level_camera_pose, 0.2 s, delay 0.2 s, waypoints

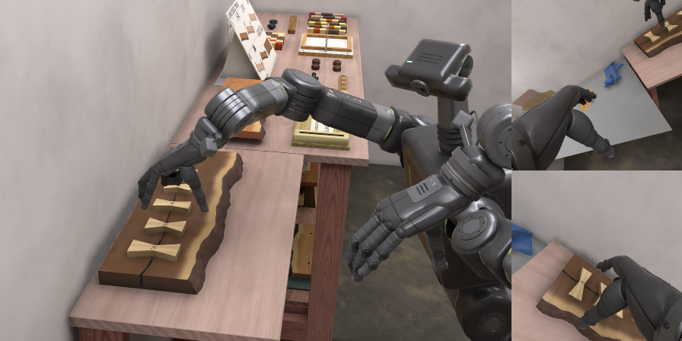R -140 624 1062, 0 100 0, -99 0 13, 96, tips 15 -13 123, 24 105 125, 6 106 125, -10 41 64, -21 39 57. L 207 489 694, 0 100 0, 100 0 5, 96, tips 15 12 123, 21 -106 124, 4 -106 125, -13 -107 122, -28 -104 102. Base. Camera 779, 1 46 89, 100 -3 0
R465656515500600500401500513096t500500500i500500500m500500500r500500500l500500500 L552622424500600500600500505096t500500500i500500500m500500500r500500500l500500500 B500500500

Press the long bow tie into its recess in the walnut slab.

R483654513501600499401501513096t501501500i500501499r500500502l501500502
